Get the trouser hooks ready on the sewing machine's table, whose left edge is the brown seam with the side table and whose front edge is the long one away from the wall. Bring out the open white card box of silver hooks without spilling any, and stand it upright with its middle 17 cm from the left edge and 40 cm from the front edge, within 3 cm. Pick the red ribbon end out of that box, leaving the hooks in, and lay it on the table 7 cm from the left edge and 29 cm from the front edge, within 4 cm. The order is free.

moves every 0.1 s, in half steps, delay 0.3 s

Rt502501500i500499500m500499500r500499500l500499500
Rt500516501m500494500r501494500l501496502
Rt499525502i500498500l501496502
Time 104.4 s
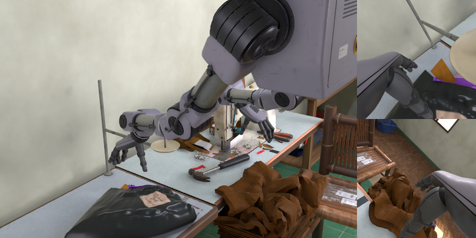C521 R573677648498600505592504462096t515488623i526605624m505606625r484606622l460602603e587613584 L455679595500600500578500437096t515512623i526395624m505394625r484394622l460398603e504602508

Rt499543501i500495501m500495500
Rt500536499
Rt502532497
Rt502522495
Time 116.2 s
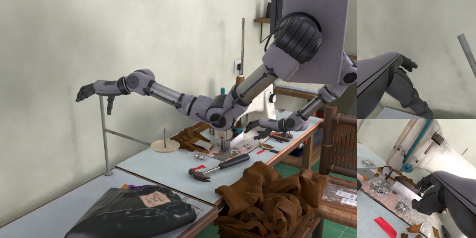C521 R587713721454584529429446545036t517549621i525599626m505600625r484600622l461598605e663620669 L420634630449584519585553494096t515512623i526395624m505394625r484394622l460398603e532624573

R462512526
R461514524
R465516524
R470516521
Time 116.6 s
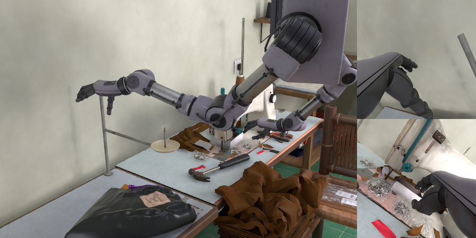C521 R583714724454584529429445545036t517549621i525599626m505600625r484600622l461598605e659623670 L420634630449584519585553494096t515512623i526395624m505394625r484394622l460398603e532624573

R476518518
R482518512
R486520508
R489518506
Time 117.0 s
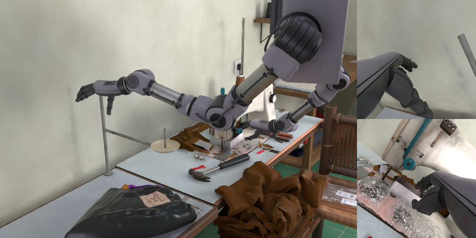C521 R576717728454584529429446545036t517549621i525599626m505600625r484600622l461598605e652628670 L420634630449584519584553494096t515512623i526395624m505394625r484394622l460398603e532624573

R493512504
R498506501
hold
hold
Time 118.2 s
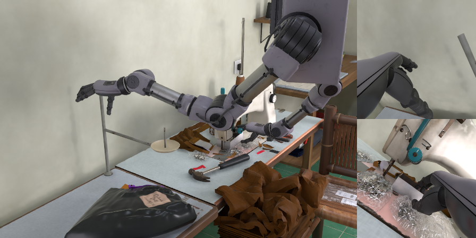C521 R573722730454584529429446545035t517549621i525599626m505600625r484600622l461598605e647632669 L420634630449584519585553494096t515512623i526395624m505394625r484394622l460398603e532624573

hold
hold
hold
hold
hold
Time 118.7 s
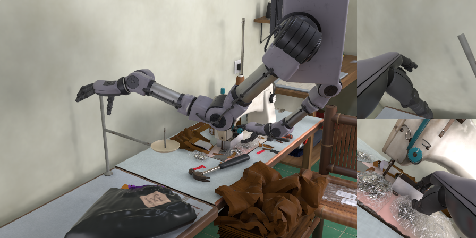C521 R573722730454584529429446545035t517549621i525599626m505600625r484600622l461598605e647632669 L420634630449584519585553494096t515512623i526395624m505394625r484394622l460398603e532624573

hold
hold
hold
hold
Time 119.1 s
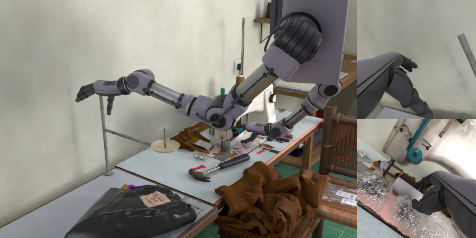C521 R573722730454584529429446545035t517549621i525599626m505600625r484600622l461598605e647632669 L420634630449584519585553494096t515512623i526395624m505394625r484394622l460398603e532624573

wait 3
Rt501505497i500499500m500499500
Rt503512493i499491501m500483500r501486501
Ri498481502r502481501
Ri498481501m500484500r502482500
Ri498481500m500486500r501489499
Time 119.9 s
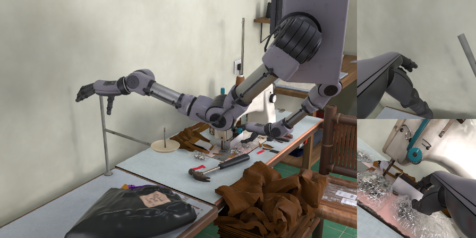C521 R573722730454584529429446545032t517551619i525598626m505599625r484600622l461598605e647632669 L420634630449584519585553494096t515512623i526395624m505394625r484394622l460398603e532624573

Ri498481498m500489500
Ri498481497
Ri498482496
Rt500502499i498482495
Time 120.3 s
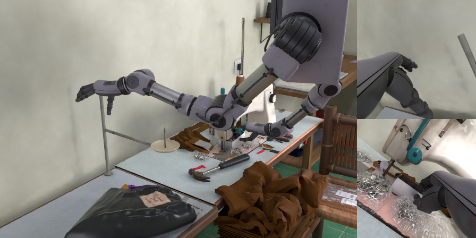C521 R573722730454584529429446545001t520561614i523576627m505577626r486579622l461598605e647632669 L420634630449584519585553494096t515512623i526395624m505394625r484394622l460398603e532624573

Rt500504498i498482495
Rt500506497
Rt501508495
Rt501511493
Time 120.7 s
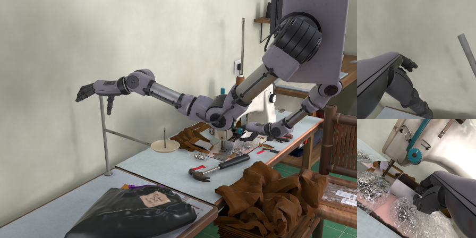C521 R573721730454584529429445545000t520559615i522569626m505573625r486578622l461598605e647632669 L420634630449584519585553494096t515512623i526395624m505394625r484394622l460398603e532624573

R503500501t502513492
R506492503498500496500
R511482503496500493500
R518476504495500491500
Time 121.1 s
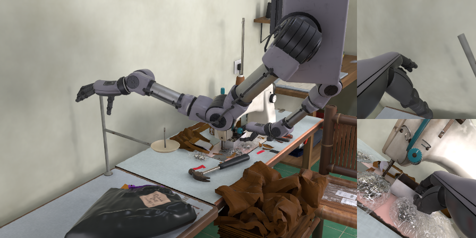C521 R573721730454584529429445545000t519560615i522568626m505573625r486578622l461598605e647632669 L420634630449584519585553494096t515512623i526395624m505394625r484394622l460398603e532624573

R524476503493500492500
R531478506494500494500
R539480508
R549480505499500498500
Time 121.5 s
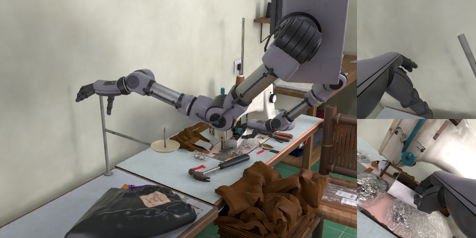C521 R577718731459587527427451547000t519560615i522569626m505573626r486578622l461598605e654625675 L420634630449584519585553494096t515512623i526395624m505394625r484394622l460398603e532624573

R558482498499500498500
R568482486498500496500
R574482473498502496500
R575482461499504498500
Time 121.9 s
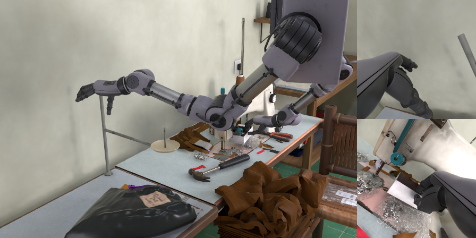C521 R587714732461588525426453548000t519560615i522569626m505573626r486578622l461598605e661616679 L420634630449584519585553494096t515512623i526395624m505394625r484394622l460398603e532624573

R574482455499504498500
R572480452497506499500
R563482457497506499500
R538488474
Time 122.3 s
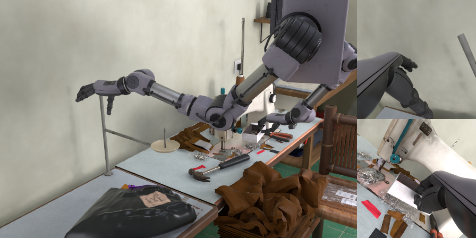C521 R602710725463589526426455550000t519560615i522569626m505573626r486578622l461598605e670606678 L420634630449584519585553494096t515512623i526395624m505394625r484394622l460398603e532624573

hold
R500500500500500500500
hold
hold
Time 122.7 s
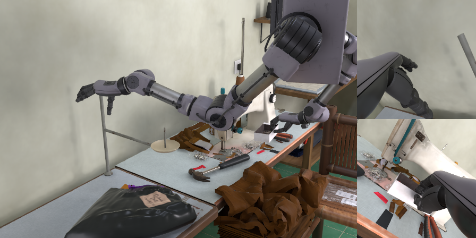C521 R611707719464590526427456553000t519560615i522569626m505573626r486578622l461598605e675601676 L420634630449584519585553494096t515512623i526395624m505394625r484394622l460398603e532624573

hold
hold
R484498479
R469496460501500502500
R461496449
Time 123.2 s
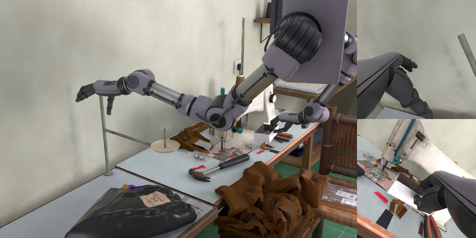C521 R611707719464590526427456553000t519560615i522569626m505573626r486578622l461598605e675601676 L420634630449584519585553494096t515512623i526395624m505394625r484394622l460398603e532624573

R459496450501500502500
R458496448501502502500
R456494444
R452494437501500502500
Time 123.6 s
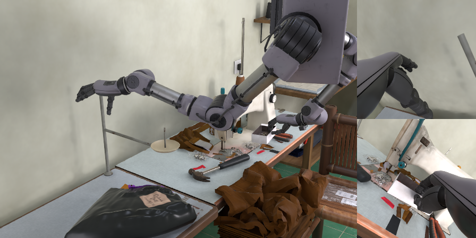C521 R605707711464589526428455553000t519560615i522569626m505573626r486578622l461598605e676603671 L420634630449584519585553494096t515512623i526395624m505394625r484394622l460398603e532624573

R447494436502498504500
R442496431
R439494426499498503500
R435494424
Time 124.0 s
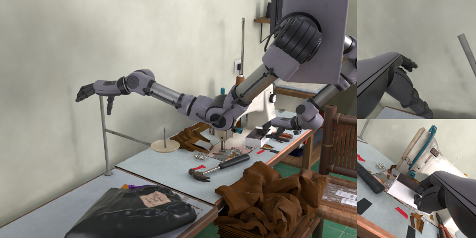C521 R596706699463589528429454553000t519560615i522569626m505573626r486578622l461598605e676607661 L420634630449584519585553494096t515512623i526395624m505394625r484394622l460398603e532624573

R431494424499496503500
R427496426
R422496429496496502500
R418494438
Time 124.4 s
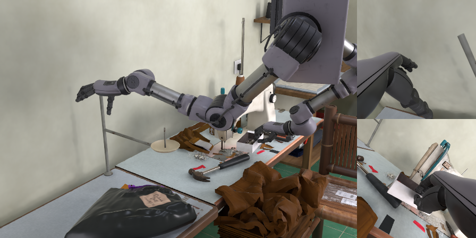C521 R583705683462588528429453552000t519560615i522569626m505573626r486578622l461598605e674614646 L420634630449584519585553494096t515512623i526395624m505394625r484394622l460398603e532624573

R411494446
R402496458
R398496471498502501500
R396496489498506501500
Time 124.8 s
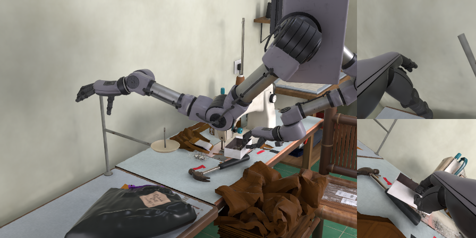C521 R567704669460588526428452551000t519560615i522569626m505573626r486578622l461598605e666622632 L420634630449584519585553494096t515512623i526395624m505394625r484394622l460398603e532624573

R395496500498508501500
R395496512500510500500
R399496523500512500500
R398496535500516500500
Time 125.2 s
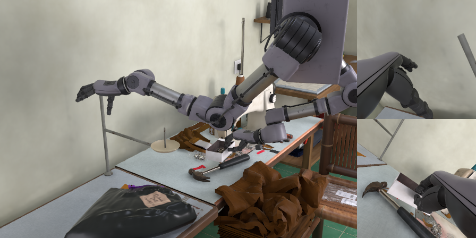C521 R546703663461588527430452554000t519560615i522569626m505573626r486578622l461598605e651633628 L420634630449584519584553494096t515512623i526395624m505394625r484394622l460398603e532624573

R404498541502520499500
R405498543502522499500
R405496543502524499500
R408496544502528499500
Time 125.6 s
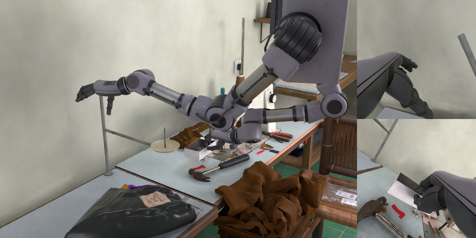C521 R525702669464588531436452560000t519560615i522569626m505573626r486578622l461598605e632642629 L420634630449584519584553494096t515512623i526395624m505394625r484394622l460398603e532624573

R412496539501532497500
R417496532501534497500
R422496529503534496500
R434496525503532496500
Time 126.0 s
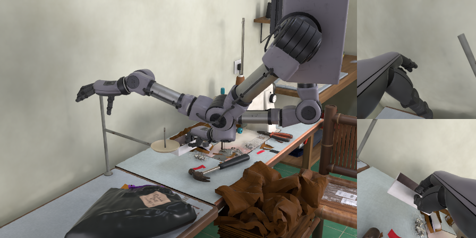C521 R506702678471588538448452571000t519560615i522569626m505573626r486578622l461598605e608646631 L420634630449584519584553494096t515512623i526395624m505394625r484394622l460398603e532624573

R442496523501530497500
R447498520501526497500
R451498518501524497500
R467496511502516499500
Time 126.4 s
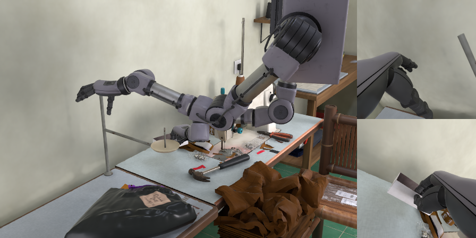C521 R490701683483588544465453581000t519560615i522569626m505573626r486578622l461598605e585644633 L420634630449584519584553494096t515512623i526395624m505394625r484394622l460398603e532624573

R489498504
hold
hold
hold
